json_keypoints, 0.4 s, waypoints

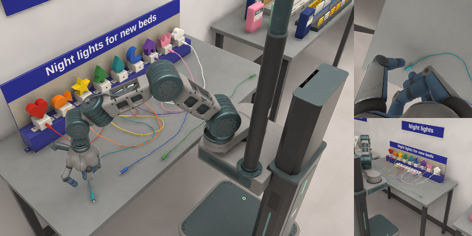R 351 563 85, 5 6 -100, -25 -96 -7, 18, tips 0 -39 157, -16 0 127, 0 -2 144, 22 0 96. Base. Camera -391 924 1056, 49 -56 -67, -75 -66 0
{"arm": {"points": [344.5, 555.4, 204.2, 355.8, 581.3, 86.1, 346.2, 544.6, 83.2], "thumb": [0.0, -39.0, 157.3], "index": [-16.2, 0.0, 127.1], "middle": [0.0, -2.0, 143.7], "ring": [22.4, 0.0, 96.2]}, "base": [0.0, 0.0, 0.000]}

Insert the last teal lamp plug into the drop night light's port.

{"arm": {"points": [331.0, 553.2, 202.5, 340.7, 572.8, 83.9, 330.9, 552.0, 81.9], "thumb": [0.0, -38.9, 156.8], "index": [-17.2, 0.0, 127.1], "middle": [0.0, -10.1, 136.5], "ring": [23.4, 0.0, 98.7]}}
